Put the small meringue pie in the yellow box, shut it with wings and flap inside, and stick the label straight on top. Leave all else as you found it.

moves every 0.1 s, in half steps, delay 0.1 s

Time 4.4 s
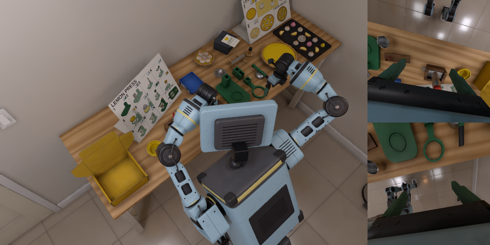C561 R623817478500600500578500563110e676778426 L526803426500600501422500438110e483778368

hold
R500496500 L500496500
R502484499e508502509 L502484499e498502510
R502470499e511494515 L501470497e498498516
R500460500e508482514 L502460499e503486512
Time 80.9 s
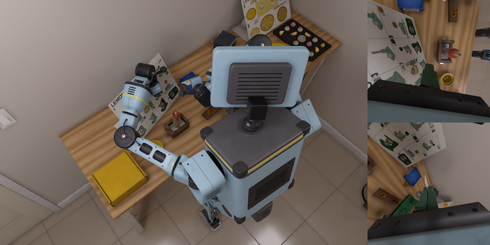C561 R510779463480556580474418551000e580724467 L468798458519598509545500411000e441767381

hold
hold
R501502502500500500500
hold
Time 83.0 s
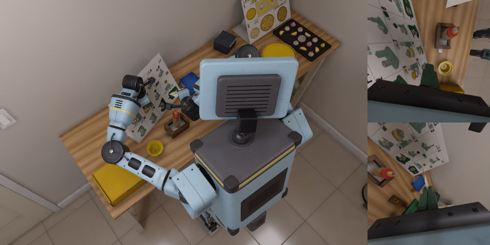C561 R496779446478557579472418550000e564722451 L454798440518598510548500412000e430767364

B491531509
B490533509
B489535510
B489536510
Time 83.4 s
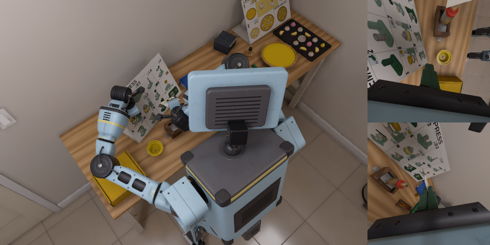C561 R484779433476557579471418550000e552722440 L443798426518598510550500414000e421767349

B488537510
B488538510
B488539511
B488539511
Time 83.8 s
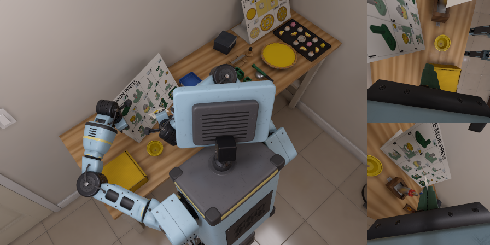C561 R471779417473557578469418549000e539722426 L430798409518598511553500415000e411767332

B488539511
B488539511
B488539511
B488538510
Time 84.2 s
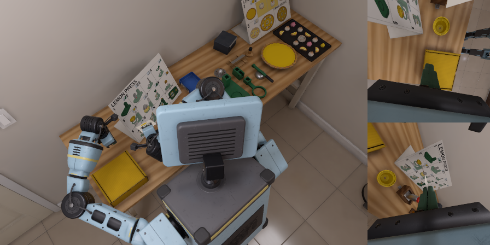C561 R458779399471557577468418548000e526722411 L417798390517598511556500417000e401767312

B489537510
B489536510
B489535510
B490533509
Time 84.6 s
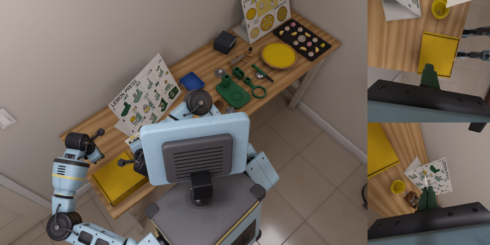C561 R446779383468557576466418547000e514722396 L405798372517598512558500419000e392767294

L500498500 B490532509
B491530508
B492528508
B492525507
